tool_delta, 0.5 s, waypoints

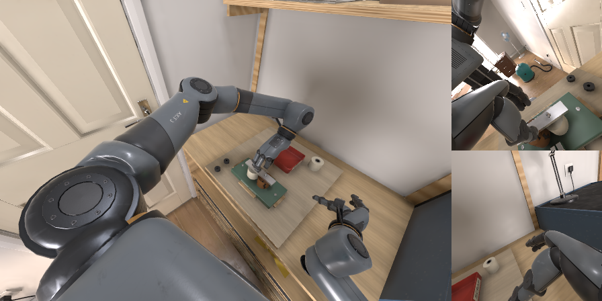R 361 473 217, 6 58 81, 100 0 -7, 96, tips 17 -13 122, 29 106 123, 6 107 125, -13 40 67. L 147 477 371, -4 100 -2, 77 5 63, 43, tips 17 -17 123, 26 -76 125, 6 -76 124, -13 -40 67. Base. Camera 639, 0 73 68, 100 0 0

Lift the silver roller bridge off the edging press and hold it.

R500500501500500500500t500500500i500500500m500500500r500500500 L498499514500500500495t500497500i500503500m500501500r500500499 B500500500
